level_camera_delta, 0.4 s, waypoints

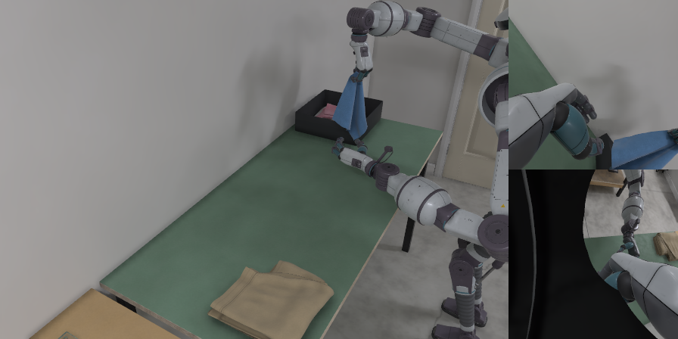R 424 676 1855, -15 83 53, 22 55 -80, 0, tips 24 51 154, 32 65 155, 8 61 155. L 368 869 1616, 7 -2 100, 100 0 -7, 45, tips 21 -26 153, 30 -90 154, 6 -91 154. Base. Camera 1905, -1 52 85, 100 2 0

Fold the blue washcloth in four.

R487498502497531500500t502539481i496475488m499487492 L503500503500494501499t500501500i500500500m500500500 B500500500
